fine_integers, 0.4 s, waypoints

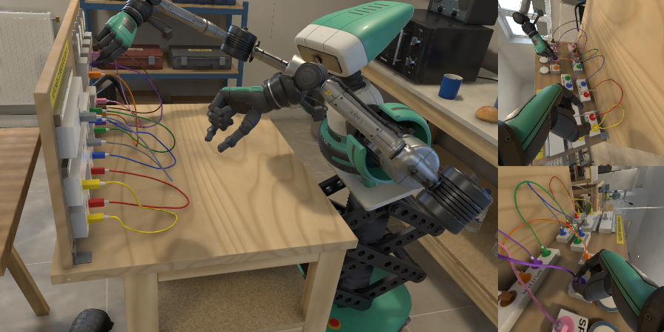R 778 -141 212, 73 1 -68, -2 100 0, 0, tips 15 37 124, 20 58 125, 7 45 63, -10 43 56, -22 42 51. L 549 268 182, 66 25 -71, -35 94 0, 18, tips 15 -24 124, 15 -70 125, 6 -44 74, -10 -40 66, -22 -39 60. Base. Camera 715 1016 569, -26 -83 -50, -96 25 9
77758,-14124,21160,-178,23168,107,0,1540,3694,12410,1980,5778,12528,669,4475,6299,-1003,4273,5607,-2190,4201,5101,54934,26760,18178,-4183,23301,1756,1846,1512,-2357,12398,1542,-7045,12532,649,-4362,7425,-1001,-4015,6577,-2159,-3900,5970,0,0,0

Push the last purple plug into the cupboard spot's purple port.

79021,-14460,20700,-152,23146,73,0,2014,7113,10701,2232,2450,10655,669,4474,6224,-1014,4298,5598,-2126,4142,5141,55077,26793,18079,-4184,23318,1756,1823,1518,-2293,12407,1538,-7016,12531,645,-4362,7435,-1011,-4054,6522,-2132,-3904,5977,-9,2,2
